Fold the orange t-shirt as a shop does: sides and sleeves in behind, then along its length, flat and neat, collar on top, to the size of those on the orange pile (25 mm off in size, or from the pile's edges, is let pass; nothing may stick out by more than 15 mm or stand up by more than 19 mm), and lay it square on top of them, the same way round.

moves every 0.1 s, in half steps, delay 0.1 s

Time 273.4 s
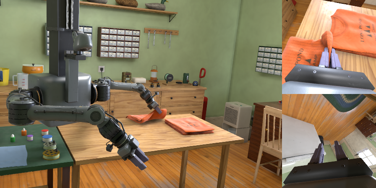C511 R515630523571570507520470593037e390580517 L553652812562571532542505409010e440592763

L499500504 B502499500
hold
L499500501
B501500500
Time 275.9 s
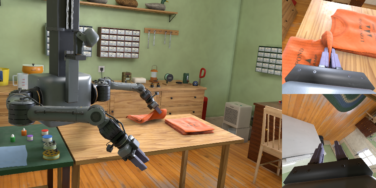C511 R515631523571570507520470593037e391580515 L553652812562571533542505409010e441591762

hold
hold
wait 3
L507500500502500501500
L514500498505500504500
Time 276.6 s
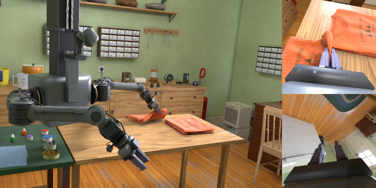C511 R515631523571570507520470593037e391580515 L553652812562571533542505409010e441591762

L520498497508500503500
L522498496506500502500
L522498496506500502500
L525498496508500503500
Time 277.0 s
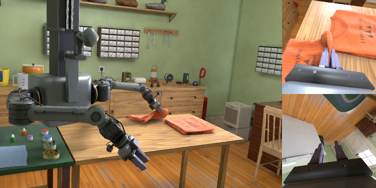C511 R515631523571570507520470593037e391580515 L556651812560571535542509410010e445590762

L528498496509500504500
L529498494509500504500
L529498494509500504500
L531498495509500504500
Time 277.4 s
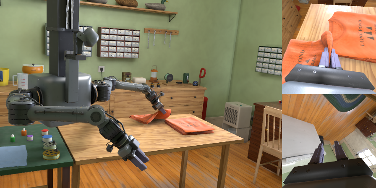C511 R515631523571570507520470593037e391580515 L562651811558571540542516410010e451589762

L532500496509500504500
L532500496511500505500
L532498493511500505500
L532498493511500505500e535504493
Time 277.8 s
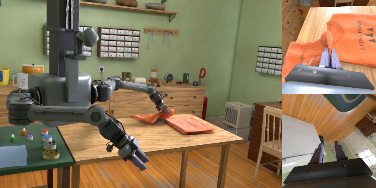C511 R515631523571570507520470593037e391580515 L569651810556570545541524412010e459587762

L531500495509500504500e535504496
L531502495509500504500
L530500497509500504500
L529500494509500504500
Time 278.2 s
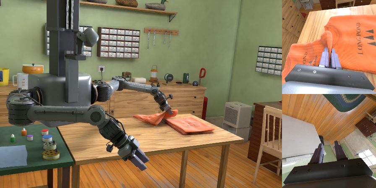C511 R515631523571570507520470593037e391580515 L576651809553568550540532414010e467587760

L526502494509500504500
L525502496509500504500
L524500498508500503500
L524500495506500502500
